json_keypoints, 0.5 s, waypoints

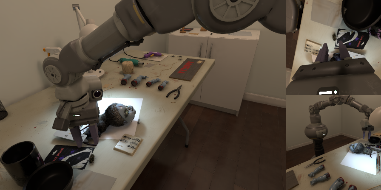R 661 217 823, 0 -1 -100, 76 65 -1, 36. Camera 315 433 1178, 48 -72 -51, -85 -52 -6
{"arm": {"points": [661.5, 217.3, 942.7, 639.8, 198.4, 822.9, 682.0, 235.0, 822.5]}}

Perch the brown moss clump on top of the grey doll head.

{"arm": {"points": [663.8, 222.8, 915.2, 641.3, 205.8, 795.3, 685.8, 239.7, 795.1]}}
